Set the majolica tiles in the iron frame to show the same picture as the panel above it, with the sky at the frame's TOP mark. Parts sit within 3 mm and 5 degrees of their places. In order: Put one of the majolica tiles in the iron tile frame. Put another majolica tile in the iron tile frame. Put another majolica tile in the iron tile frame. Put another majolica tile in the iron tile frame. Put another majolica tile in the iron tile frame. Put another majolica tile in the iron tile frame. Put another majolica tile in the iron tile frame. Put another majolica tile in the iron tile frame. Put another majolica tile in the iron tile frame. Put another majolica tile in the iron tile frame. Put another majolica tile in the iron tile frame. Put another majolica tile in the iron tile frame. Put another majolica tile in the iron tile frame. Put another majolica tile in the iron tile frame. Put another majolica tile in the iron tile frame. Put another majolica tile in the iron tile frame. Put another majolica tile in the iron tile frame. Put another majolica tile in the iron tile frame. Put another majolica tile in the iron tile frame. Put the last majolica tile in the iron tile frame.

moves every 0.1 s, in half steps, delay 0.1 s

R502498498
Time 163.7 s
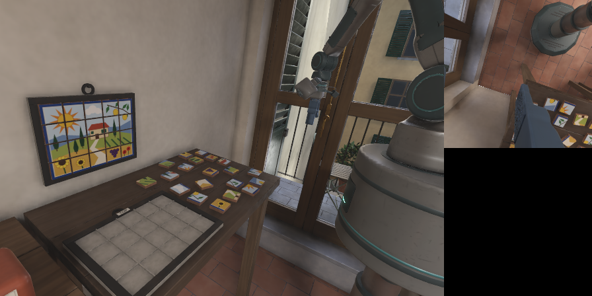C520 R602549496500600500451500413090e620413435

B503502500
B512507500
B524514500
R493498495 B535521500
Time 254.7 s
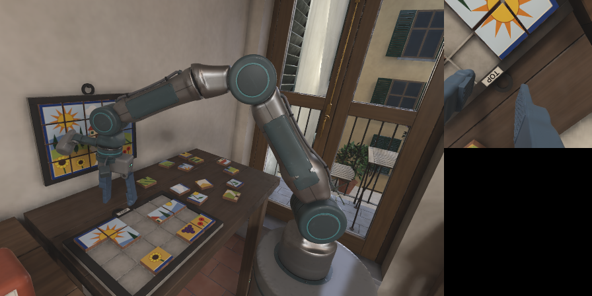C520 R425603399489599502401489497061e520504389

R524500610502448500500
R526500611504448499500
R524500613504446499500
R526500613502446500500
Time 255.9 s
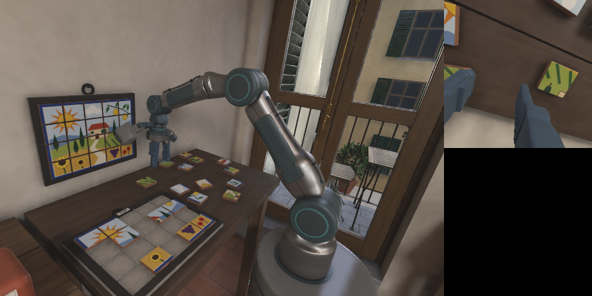C520 R439604468492600497457494410061e520512420

R513508577
R509508555
R507510533
R503508516
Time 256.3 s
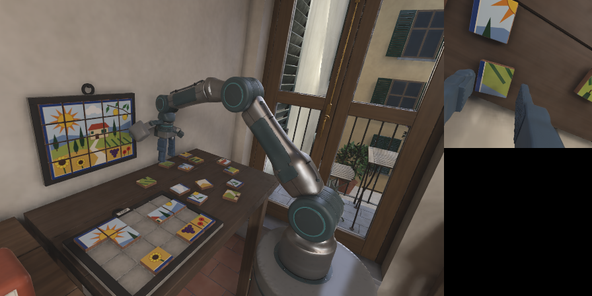C520 R442606485493600496462494408061e519518430

hold
R502500500500500502500
R502498500
hold
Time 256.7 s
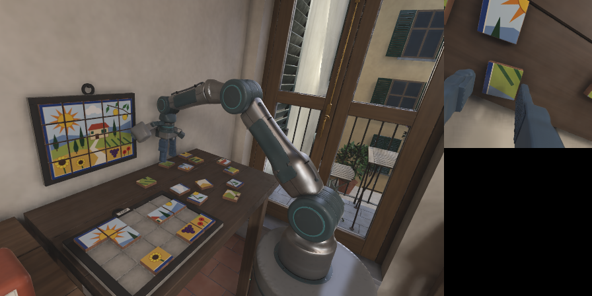C520 R442608487492600497462494408061e519519431

hold
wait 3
R501498496
R501498494
hold
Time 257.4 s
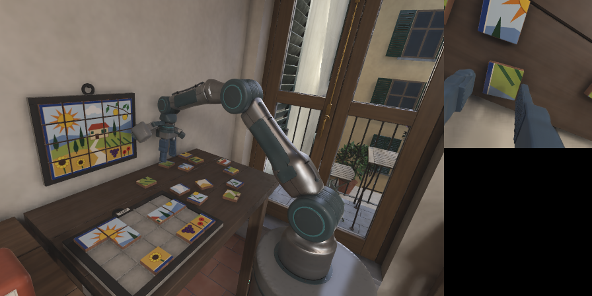C520 R442608487492600497462494408061e519519431

hold
hold
R498504498
R497512496500498500500
R497516496
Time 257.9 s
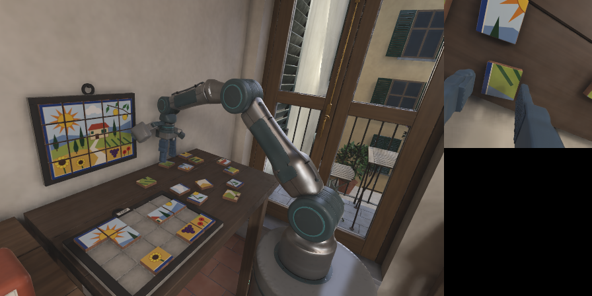C520 R442608487492600497462494408061e518519431

R501516496
R502518498
R502520498
hold
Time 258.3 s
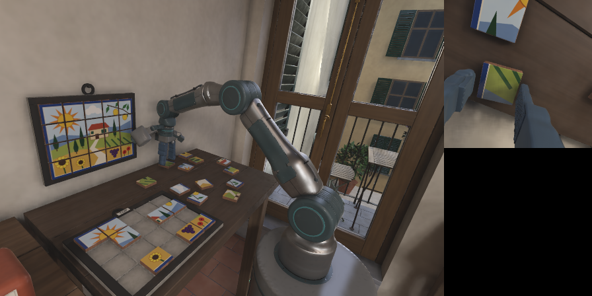C520 R442612487492600496463494407061e518520431

R502502498
hold
R502498498500500500490
hold
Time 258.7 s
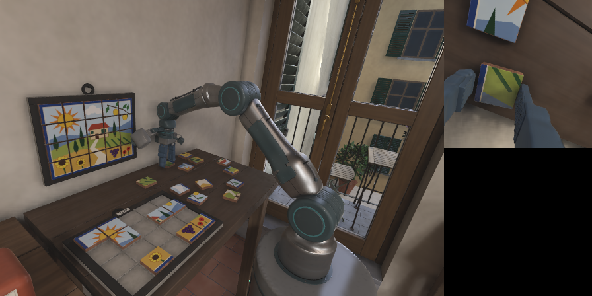C520 R442614487492600496463494407061e517521432

hold
hold
R502482498
R502456498500500500494
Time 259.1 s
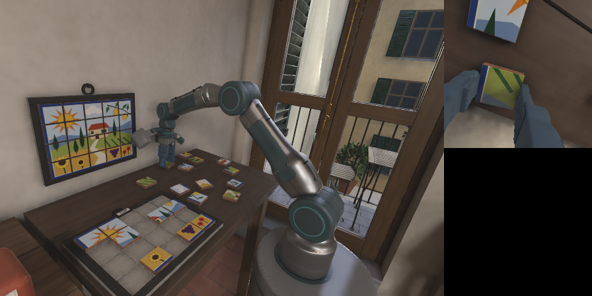C520 R442614487492600496463494407055e517521432

R503446495
R504460489502502500500
R511480471500504500500
R519488451500506500500
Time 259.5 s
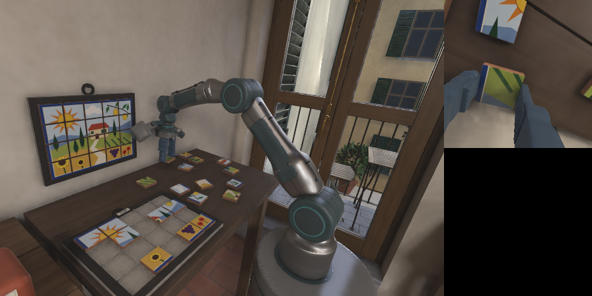C520 R442606486492600497463494407055e519518430

R530490427500506500500
R539492407
R544492393500504498500
R548494391500504498500
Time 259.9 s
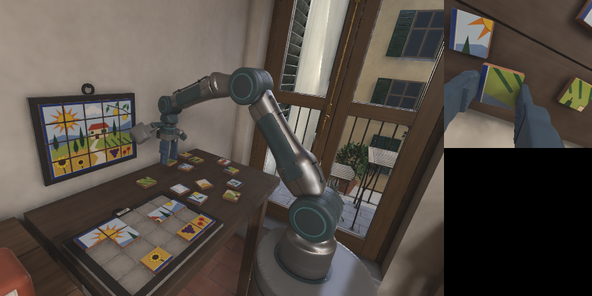C520 R447605473492600497459494409055e525509421

R546496391500506500500
R546496391500504500500
R546496391500504498500
R546496391500504498500
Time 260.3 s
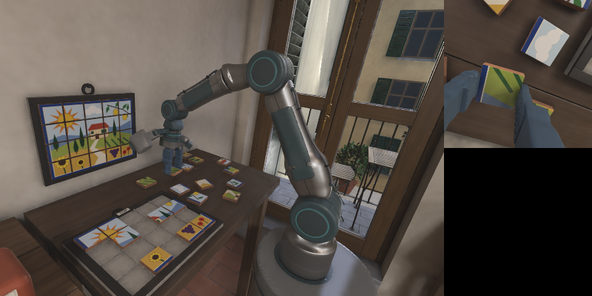C520 R457605450492600498456495410055e535498408

R546496391498506498500
R548494391
R546494391498504500500
R546496391500504500500
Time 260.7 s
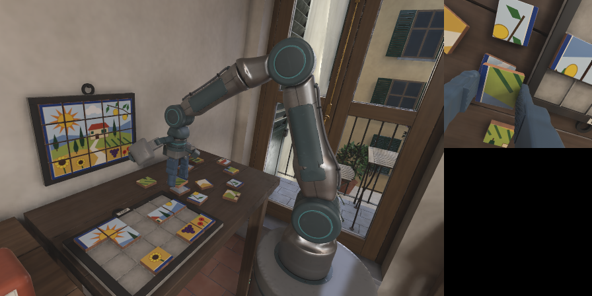C520 R466605428492600498453495412055e546492397

R544496393500504500500
R545498397498504498500
R539500409498504498500
R532502426498506498500
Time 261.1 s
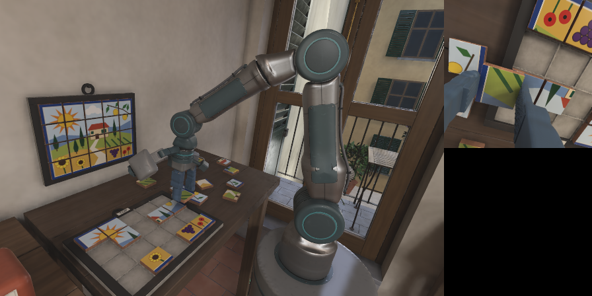C520 R475604406492600499451495413055e557488388

R522502447
R514504467498504500500
R509504482
R505502493500502500500
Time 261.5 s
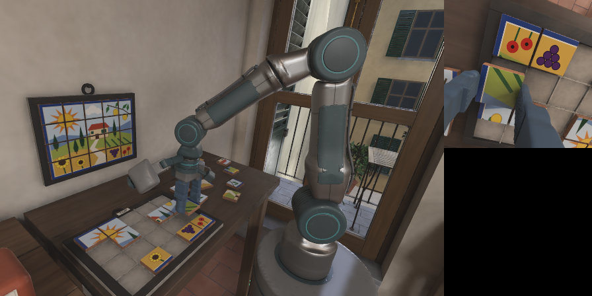C520 R480606395492600499448495415055e562487385

R504498497
hold
hold
R502498500
